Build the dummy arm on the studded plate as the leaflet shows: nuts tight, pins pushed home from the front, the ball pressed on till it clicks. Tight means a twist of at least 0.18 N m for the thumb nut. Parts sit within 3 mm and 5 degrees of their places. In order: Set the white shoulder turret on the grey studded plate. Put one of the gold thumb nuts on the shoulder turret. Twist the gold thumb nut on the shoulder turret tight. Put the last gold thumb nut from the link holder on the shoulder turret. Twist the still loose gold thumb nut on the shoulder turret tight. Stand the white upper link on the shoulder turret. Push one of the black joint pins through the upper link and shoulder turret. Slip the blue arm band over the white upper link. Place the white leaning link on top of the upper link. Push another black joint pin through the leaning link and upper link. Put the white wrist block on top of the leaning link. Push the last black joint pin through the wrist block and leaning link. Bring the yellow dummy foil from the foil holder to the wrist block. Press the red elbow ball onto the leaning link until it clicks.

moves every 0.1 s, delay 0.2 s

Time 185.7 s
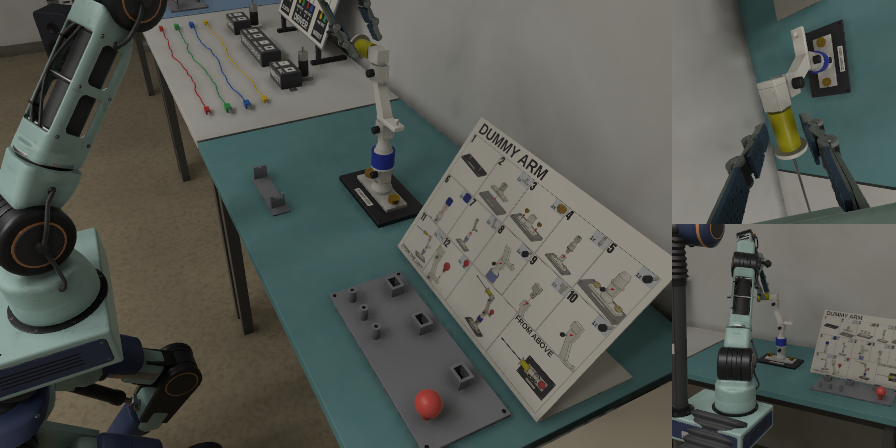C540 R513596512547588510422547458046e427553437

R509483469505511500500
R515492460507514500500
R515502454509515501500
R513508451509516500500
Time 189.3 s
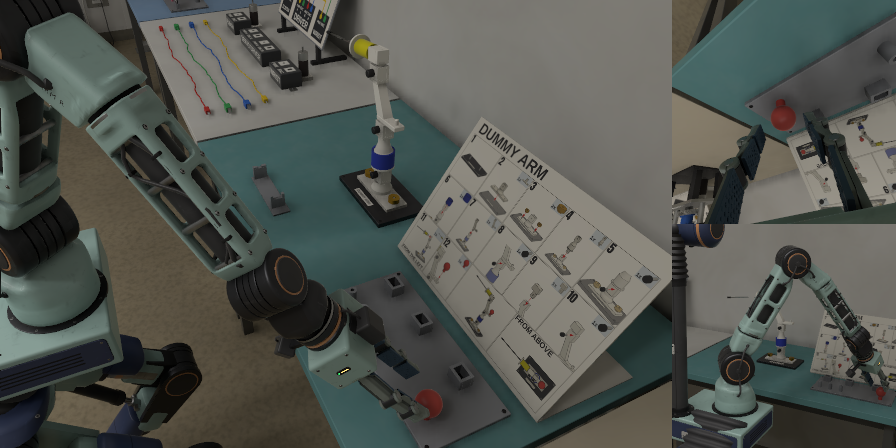C540 R525661352563578504493500600056e426543375

R501501500
R505506501
R509512501
R513517501
R515517501
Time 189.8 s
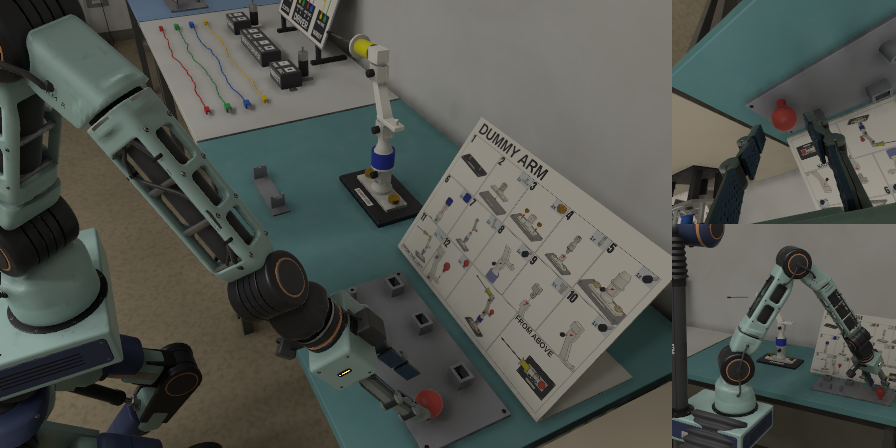C540 R526662352563578504493500600056e427544374

R512514501
R507508500
R503503500
hold
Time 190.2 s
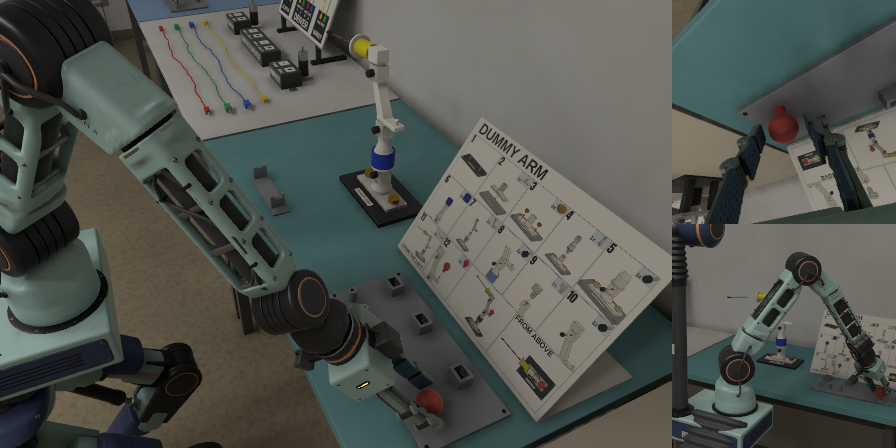C540 R532669353562578505493500600056e433548370

R500500500
R500500500500500500474
hold
hold
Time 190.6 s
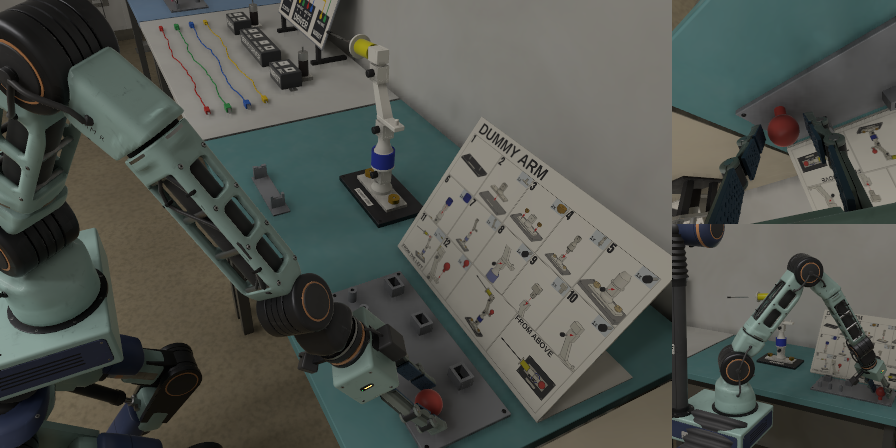C540 R532670353563578504493500600056e434549370

hold
hold
hold
R499500500500500500492
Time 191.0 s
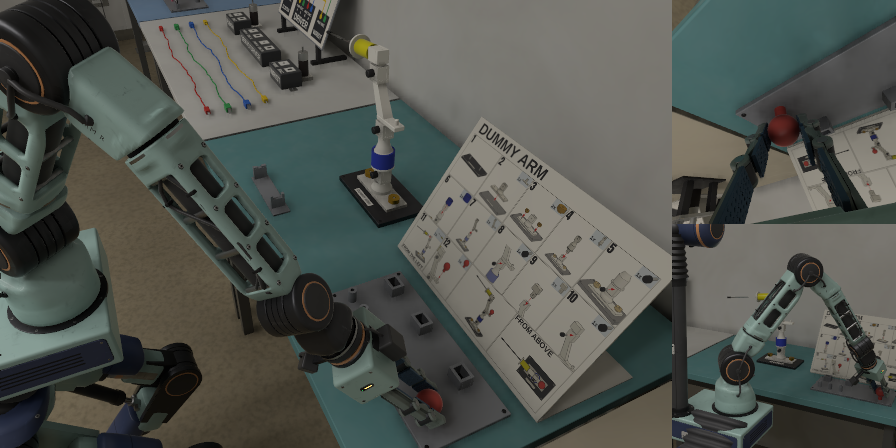C540 R532670353563578504493500600038e434549370

hold
R500500500
hold
hold
